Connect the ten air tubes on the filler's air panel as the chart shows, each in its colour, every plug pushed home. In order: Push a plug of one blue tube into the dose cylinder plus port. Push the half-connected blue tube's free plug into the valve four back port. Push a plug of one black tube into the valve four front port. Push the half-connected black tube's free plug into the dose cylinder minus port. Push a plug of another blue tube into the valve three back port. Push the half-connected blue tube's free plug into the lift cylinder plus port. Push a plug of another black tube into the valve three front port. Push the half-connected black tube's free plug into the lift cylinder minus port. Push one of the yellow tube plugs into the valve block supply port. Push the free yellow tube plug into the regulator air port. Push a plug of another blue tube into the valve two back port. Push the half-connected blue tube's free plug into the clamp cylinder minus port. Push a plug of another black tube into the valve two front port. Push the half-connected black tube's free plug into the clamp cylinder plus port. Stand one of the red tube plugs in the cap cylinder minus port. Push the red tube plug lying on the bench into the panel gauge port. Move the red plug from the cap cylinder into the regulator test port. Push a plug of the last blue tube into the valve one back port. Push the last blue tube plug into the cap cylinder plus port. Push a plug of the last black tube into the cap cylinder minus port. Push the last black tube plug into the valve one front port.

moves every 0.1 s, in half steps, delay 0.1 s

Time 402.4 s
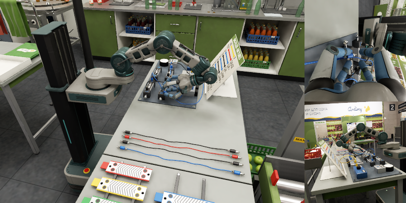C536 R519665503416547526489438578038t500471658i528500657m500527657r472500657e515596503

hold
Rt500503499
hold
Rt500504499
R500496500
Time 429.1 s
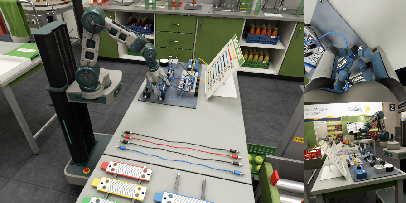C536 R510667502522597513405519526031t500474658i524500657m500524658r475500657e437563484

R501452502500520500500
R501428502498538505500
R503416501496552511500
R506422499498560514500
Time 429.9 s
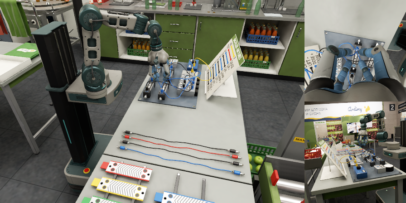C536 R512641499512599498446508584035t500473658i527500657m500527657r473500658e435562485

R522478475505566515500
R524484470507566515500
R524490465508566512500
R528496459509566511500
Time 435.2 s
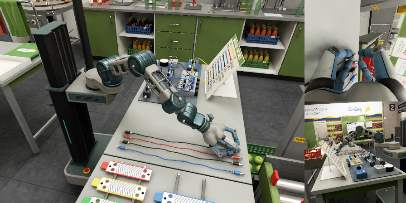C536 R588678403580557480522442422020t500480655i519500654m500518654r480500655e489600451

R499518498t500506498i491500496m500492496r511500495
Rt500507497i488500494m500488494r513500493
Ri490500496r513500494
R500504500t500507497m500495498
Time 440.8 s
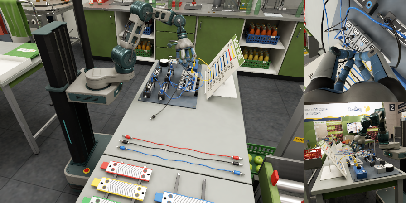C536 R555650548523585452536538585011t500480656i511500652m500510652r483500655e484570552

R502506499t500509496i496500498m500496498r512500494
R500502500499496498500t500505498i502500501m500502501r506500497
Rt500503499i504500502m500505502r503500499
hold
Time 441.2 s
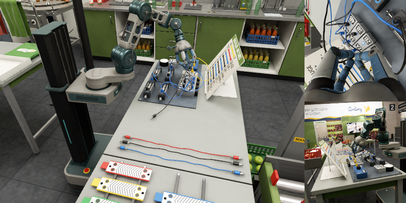C536 R555651548529582452531540586012t500480656i512500653m500511652r483500655e483570552

hold
R485514491
R472530482t500505498i499500500m500499500r506500497
R475540483
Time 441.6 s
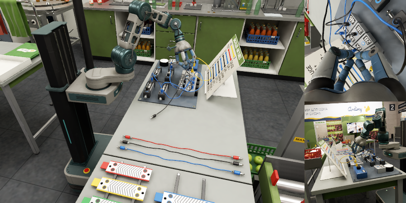C536 R553653547529582451531540586016t500480656i514500654m500515653r482500656e482569550

R488546492500502500500t500506497i497500498m500496498r509500496
R495542498t500505498i499500500m500499500r506500498
R497532499498500501500
R499518498i501500500r505500497
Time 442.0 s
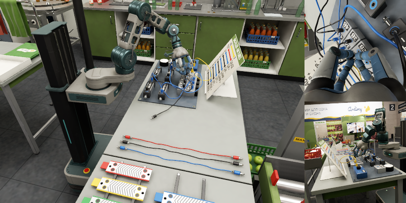C536 R551662545529582451532540586014t500480656i513500653m500513653r482500656e484570551

R500510500r506500497
R500508500
R500506500
R500506500
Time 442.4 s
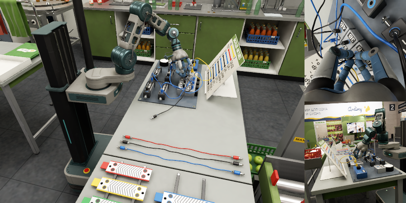C536 R551665545529582450531541586015t500480656i514500653m500513653r483500655e484571551

R500506500
R500506500
R500506500t500506497i498500499m500498498r508500496
Rt500508496i495500498m500495497r510500495
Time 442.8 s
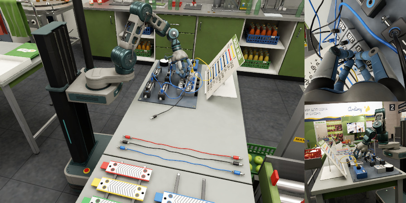C536 R551666545529582450531541586014t500480656i514500653m500513653r483500655e485571552

Rt500509496i493500497m500493497r512500494
Rt500510495i492500496m500493496r514500493
Rt500512494i491500495m500492495r516500491
R499504498t500515492i487500492m500488492r520500488
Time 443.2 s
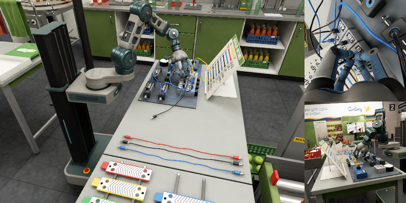C536 R551666545529582450531541586011t500480656i511500652m500510652r483500655e485571552

R499506498t500519490i482500488m500482488r526500483
R500508500t500520489i481500487m500481487r527500482
R500510500
R502508499503500501500
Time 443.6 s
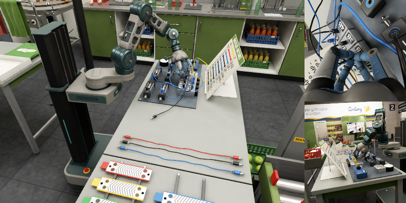C536 R551667545529582450531541586008t500481655i509500651m500509651r485500654e485571552

R501504497514500507500
R502500495524500514500r526500483
R502496495527500516500t500514493i488500493m500489493r519500489
R502494495527500516500t500505498i502500501m500502501r505500498
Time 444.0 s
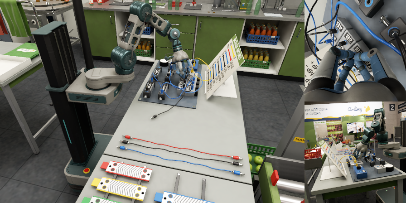C536 R551666545524588459529533590008t500481655i509500651m500509651r485500654e485569544

R502492495529500516500t500498502i512500506m500512506r494500503
R502490495526500515500t500497502i512500506m500513506r493500503
R502492495517500510500t500497502m500510505r493500503
hold
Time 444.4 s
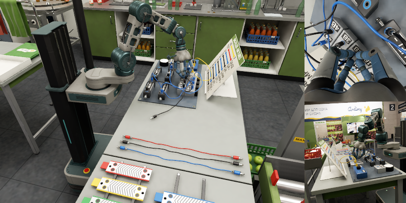C536 R550665545514596476526520594022t500478657i519500656m500519656r480500656e484568536

Rr496500502
Rt500501500i495500500m500495500r499500501
Rr501500500
Rt500505498i494500498m500494498r508500497
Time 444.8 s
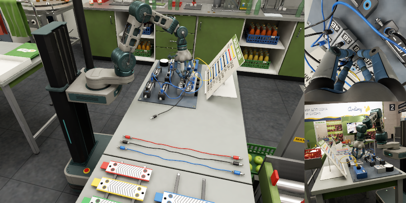C536 R551665544513596477526519595023t500477658i520500658m500520658r476500658e484568535

Rt500514493i483500490m500484490r521500489
Rt500521488i474500482m500474482r531500481
Rt500514493i484500490m500484490r521500488
R498500501t500508496i495500497m500495497r514500493
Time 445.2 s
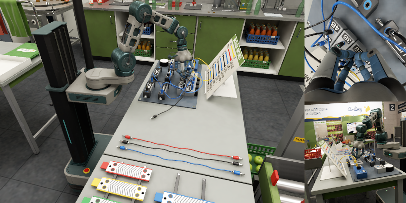C536 R551665544513596477526519595009t500482656i509500652m500509652r481500656e485568535

R498504501i496500498
R500508500
R500512500t500510496i493500496m500493496r516500492
R499516498t500512494i490500494m500490494r519500490
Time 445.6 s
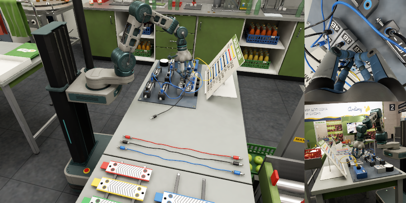C536 R551665544514596477527518595010t500481656i510500653m500510653r481500656e485568535

R499518498t500514493i487500492m500486492r522500488
R499520498t500516491i484500489m500483489r525500485
R499522498t500518490i481500487m500481487r528500483
R500520500t500520489i479500485m500479485r531500480
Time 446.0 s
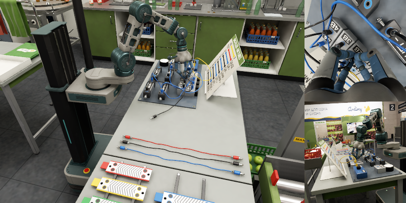C536 R551667544514596477527519595008t500482655i509500652m500509652r481500656e485568535

R498516501
hold
hold
R498510501t500518490i481500487m500481487r529500482
R498504501t500513493i486500491m500486491r522500488
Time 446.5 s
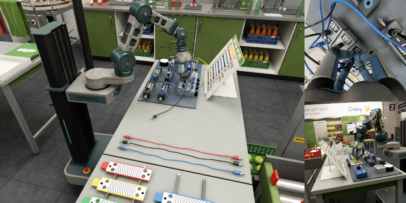C536 R551667544514596477527519595008t500482655i509500652m500509652r482500655e485568535

R498504501t500505498i495500497m500495497r508500496
Rt500499500i501500500m500501500r499500500
Rt500499500i502500500m500502500r499500500
R500500500i500500499m500500499
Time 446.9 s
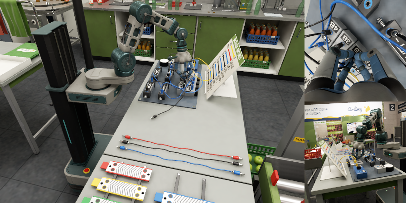C536 R551667544514596477526519595013t500480656i511500653m500512653r479500656e485568535

R500478500501500502500t500499499i501500499m500501499r499500499
R499450498503500503500t500495500i508500501m500507501r495500500
R497420497506500504500t500480501i522500503m500522503r481500500
R496400495509500505500t500491502i515500504m500514504r492500501
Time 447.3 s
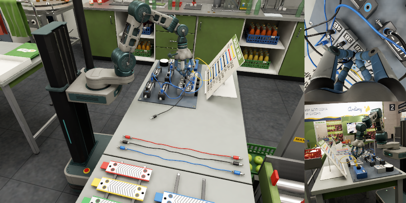C536 R550657544512597480526517595026t500473656i519500654m500519654r473500656e482566533

R490388493510500507500t500487501i520500503m500519503r487500501
R485386487512502508500m500512502
R478400481514518507500t500494500i510500501m500510501
R475420474515538509500
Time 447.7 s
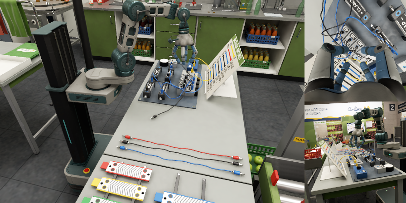C536 R546632541506599489534508594058t500461657i538500657m500538657r461500657e476563528

R475442474514554507500
R477462473513562505500m500502500
R477476473511562504500
R478482470510558502500
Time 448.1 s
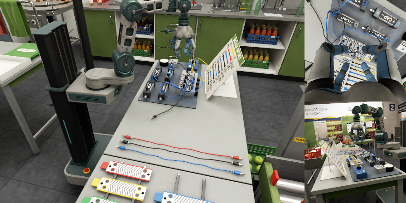C536 R542624536501600496566502575060t500460657i539500657m500540657r460500657e472562523

R479486472511556500500
R475488469513560499500
R473492468512564497500
R473500468512566497500
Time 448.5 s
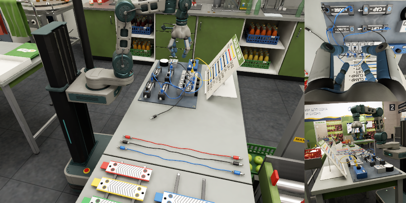C536 R537621530502600503592497539061t500460657i539500657m500540657r460500657e465561517

R473504468511566495500
R473506464510566493500
R474506466510566493500
R474506468509566491500
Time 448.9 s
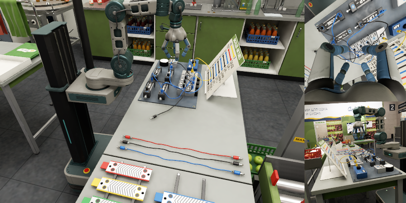C536 R532622523510599508599491490061t500460657i539500657m500540657r460500657e455561515

R474508466507566490500t500501500i498500500m500497500r503500500
R474508466504566489500t500505499i492500498m500492498r508500498
R474508468502566490500t500501500i497500500m500497500r503500500
R474510468500566491500t500507498i490500497m500490497r510500497
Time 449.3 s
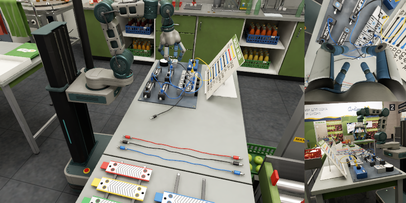C536 R527624515521598504581486443053t500463657i534500656m500535656r465500656e442563518

R474510468500564489500t500500501i500500501m500500501r501500500
R474512468498566490500t500504500i494500499m500494499r506500499
R476514467496566491500t500499501i501500501m500501501r499500501
R477514469494566492500i504500502m500503502r496500502
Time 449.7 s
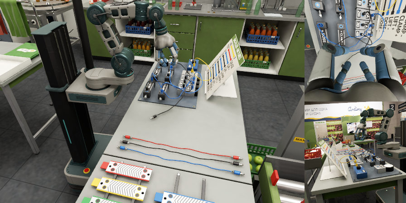C536 R522627508527596492543481412047t500466657i531500656m500531656r469500656e432567524

R477514469493566490500t500500501i501500501m500501501r499500501
R477516469491566491500t500504499i495500499m500495499r505500499
R477518469490566492500t500502500i496500499m500496499r503500499
R480518470489566494500t500508497i487500495m500486495r513500495
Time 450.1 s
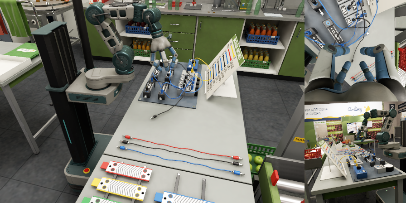C536 R517630500526593475495475403043t500468657i529500656m500530656r470500656e430567530

R481520471489566494500t500501500i499500500m500499500r501500500
R481520471487566495500t500507498i490500497m500490497r511500497
R481520471486566498500t500498501i503500502m500503502r497500502
R483522472487566499500t500507498i490500497m500490497r510500497
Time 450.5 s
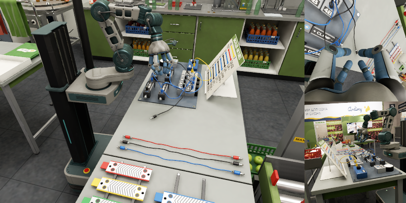C536 R512634493513590457449469420031t500473655i522500654m500523654r478500654e438564535

R485524472487566499500t500498501i503500502m500503502r497500502
R485524472487564501500t500506498i491500497m500491497r509500497
R485524472486564502500t500497501i504500502m500504502r496500502
R486524473485566505500t500503499i494500498m500494498r505500498
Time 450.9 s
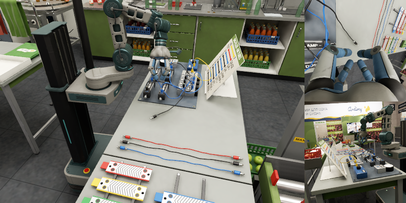C536 R508639487489585449418463457025t500475655i519500654m500519654r481500654e456561536

R486526473485566507500t500496502i505500502m500505502r495500502
R486528473488564508500t500503500i496500499m500495499r505500499
R487530475488562508500t500498502i508500503m500508503r492500503
R488530477489562509500t500501500i500500501m500499500r501500500
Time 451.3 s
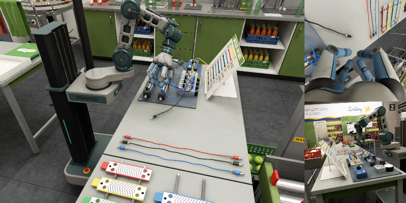C536 R504645481460579453410457504026t500475656i520500655m500519655r480500655e478564533

R487536480489550514500t500498502i508500503m500508503r492500503
R487548480487532519500t500499501
R487552486487516519500
R492550493489506514500
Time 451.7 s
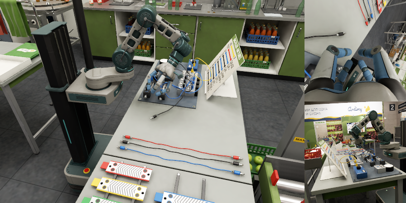C536 R501654478439568459421448532034t500473657i527500657m500526657r474500657e497573528

R494536496493500510500
R497518499
hold
hold
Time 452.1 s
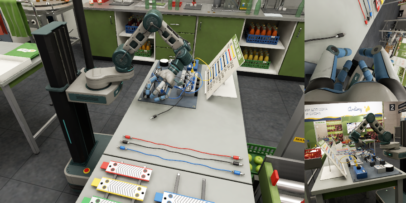C536 R500659477436564457423446534035t500473657i527500658m500527658r473500657e501577528

hold
R505510478498498501500
R511522456495494504500
R513538441495490509500
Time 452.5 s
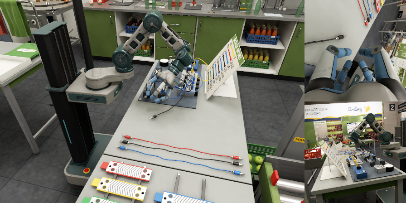C536 R501661472436563455423445533035t500473657i527500658m500527658r473500657e503579525

R511548442493488510500
R505556456494490507500
R499558474497494503500
R499546487
